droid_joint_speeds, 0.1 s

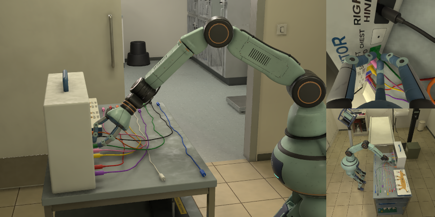R joints 4 43 83 83 28 99, 715 71 49, 61 43 -66, -75 7 -66, 10, tips 0 -19 147, 8 4 146, -10 5 147. Torso joints 272. Base. Camera 446 1472 621, 3 -95 -30, -100 -2 -1

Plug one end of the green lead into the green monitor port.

[0.11, -0.23, 0.31, 0.11, 0.15, -0.31, 0.84, 0.000, 0.000, 0.000, 0.100, 0.045, 0.017, -0.090, 0.034, 0.016, 0.000, 0.000, 0.000, 0.00]
